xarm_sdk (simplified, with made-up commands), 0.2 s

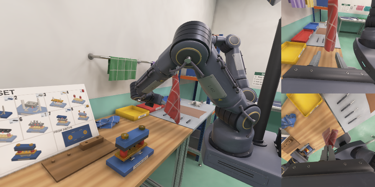R 425 -39 364, -6 11 -99, -52 -85 -6, 2. L 422 135 205, 2 -93 -38, -100 -2 0, 49. Base. Camera 45 832 406, 58 -79 -20, -79 -60 9
right.set_servo_cartesian([425.2, -38.8, 363.6, -176.4, 6.3, -31.3])
right.set_gripper_position(18)
left.set_servo_cartesian([421.7, 135.2, 204.8, 179.9, -67.9, -89.0])
left.set_gripper_position(377)
base.move(0.0, 0.0, 0.0)

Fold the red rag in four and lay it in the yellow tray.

right.set_servo_cartesian([425.7, -38.5, 364.9, -175.8, 5.5, -22.2])
right.set_gripper_position(1)
left.set_servo_cartesian([421.8, 135.4, 204.7, 179.9, -67.9, -88.9])
base.move(0.0, -0.1, 0.0)
